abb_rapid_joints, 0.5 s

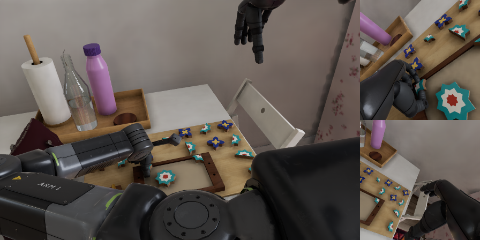R joints 130 14 -77 97 -93 102 -98, 437 22 409, 0 0 -100, 100 0 0, 96, tips 15 -12 123, 21 106 124, 4 106 125, -13 107 122, -28 104 102. L joints 92 64 -106 113 43 -55 70, 502 295 24, -2 2 -100, -100 -4 2, 9, tips 18 -30 107, 18 -63 108, 6 -45 62, -10 -43 55, -22 -42 51. Torso joints 206. Base. Camera -105 247 621, 82 -9 -57, -15 -99 -6
T_ROB_R: MoveAbsJ [129.6,14.2,-77.3,97.0,-93.4,102.0,-98.2], vmax, fine, tool0;
T_ROB_R: g_MoveTo 96.0;
T_ROB_R: Set_thumb [14.9,-12.1,123.1];
T_ROB_R: Set_index [21.1,105.6,124.2];
T_ROB_R: Set_middle [4.0,106.3,125.3];
T_ROB_R: Set_ring [-12.5,106.7,121.6];
T_ROB_R: Set_little [-28.1,104.4,102.2];
T_ROB_L: MoveAbsJ [91.6,64.3,-106.0,113.2,42.7,-55.0,69.8], vmax, fine, tool0;
T_ROB_L: g_MoveTo 9.0;
T_ROB_L: Set_thumb [17.9,-29.8,106.7];
T_ROB_L: Set_index [17.9,-62.9,108.0];
T_ROB_L: Set_middle [6.4,-44.7,62.5];
T_ROB_L: Set_ring [-10.4,-43.3,55.5];
T_ROB_L: Set_little [-22.1,-42.0,50.7];
Set_torso [205.8];
Set_base [0.0,0.0,0.0];

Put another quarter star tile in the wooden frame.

T_ROB_L: g_MoveTo 16.7;
T_ROB_L: Set_thumb [17.5,-25.3,106.7];
T_ROB_L: Set_index [17.0,-70.0,107.8];
T_ROB_L: Set_middle [6.4,-43.7,67.5];
T_ROB_L: Set_ring [-10.4,-41.3,59.5];
T_ROB_L: Set_little [-22.1,-41.0,53.7];
